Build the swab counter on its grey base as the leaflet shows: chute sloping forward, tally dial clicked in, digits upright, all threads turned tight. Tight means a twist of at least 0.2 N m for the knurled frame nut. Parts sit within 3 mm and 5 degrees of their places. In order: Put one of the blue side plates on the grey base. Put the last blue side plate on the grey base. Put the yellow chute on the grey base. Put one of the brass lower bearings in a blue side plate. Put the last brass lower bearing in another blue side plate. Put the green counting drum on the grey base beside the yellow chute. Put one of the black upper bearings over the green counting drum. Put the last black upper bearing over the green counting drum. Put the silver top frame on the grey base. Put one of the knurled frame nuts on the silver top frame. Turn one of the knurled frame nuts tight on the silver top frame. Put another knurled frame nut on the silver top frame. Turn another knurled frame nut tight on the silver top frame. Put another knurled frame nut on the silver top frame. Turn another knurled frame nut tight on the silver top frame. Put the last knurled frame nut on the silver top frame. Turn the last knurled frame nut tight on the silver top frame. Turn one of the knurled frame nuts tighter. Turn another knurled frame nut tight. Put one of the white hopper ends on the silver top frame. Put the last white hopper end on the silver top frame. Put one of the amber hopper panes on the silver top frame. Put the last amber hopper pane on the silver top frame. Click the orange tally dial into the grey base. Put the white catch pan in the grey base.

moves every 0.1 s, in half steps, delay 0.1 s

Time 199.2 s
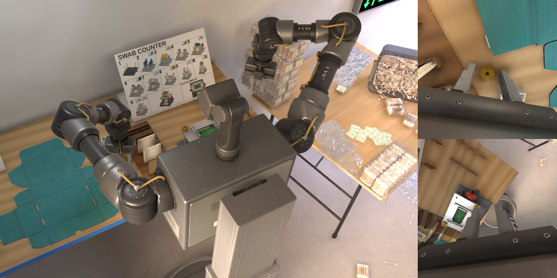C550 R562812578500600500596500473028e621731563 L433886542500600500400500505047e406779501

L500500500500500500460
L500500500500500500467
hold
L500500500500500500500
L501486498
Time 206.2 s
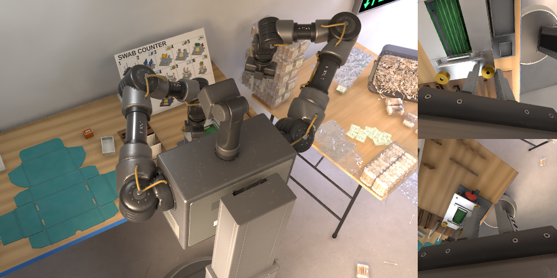C550 R562812578500600500596500473028e621731563 L506856545500600500528500404028e457758520

L500500500500376500500
L500502500500376500500
L501502498500378500500e495518501
L499500497500376500500e497510501
L500498500500376500500e504500500
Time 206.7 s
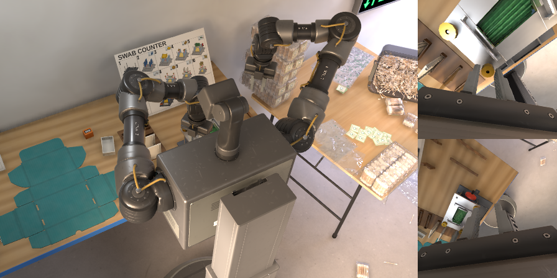C550 R562813578500600500596500473028e621731563 L506856545500600500597500477028e455764520

L500500500500376500500e500500500
L500502500500378500500e504500500
L500500500500378500500e500500500
L500500500500378500500e500498500
L500500500500378500500e500500500
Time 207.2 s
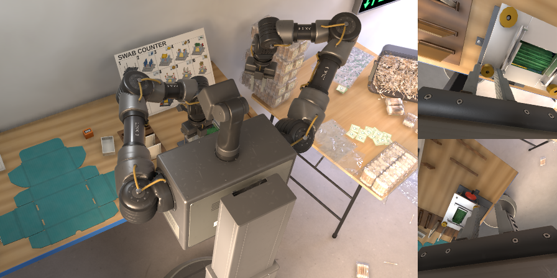C550 R562812578500600500596500473028e621731563 L506856545500600500567500574028e455764520

L501500498500378500500e500500500
L501500498498378499500e500500500
L498500499500376500500e500500500
L498506499500374500500e497508501
L500512500500380500500e499514502
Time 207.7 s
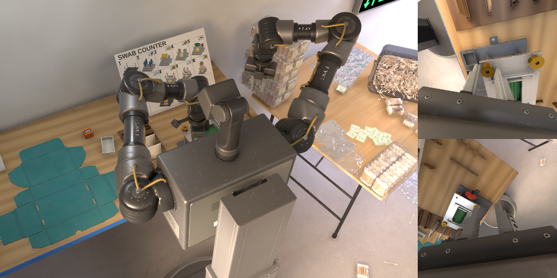C550 R562812578500600500596500473028e621731563 L506857544500600500469500595028e455765521

L500510500500422500500e497506501
L500506500500466500500
hold
hold
hold
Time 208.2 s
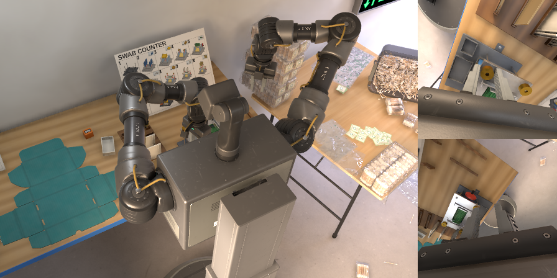C550 R562812578500600500596500473028e621731563 L506858544500600500430500571028e455766521

L500500500500508500472
L500500500500524500500
L500500500500562500500
L500498500500598500500
L498498499500620500500e509464496
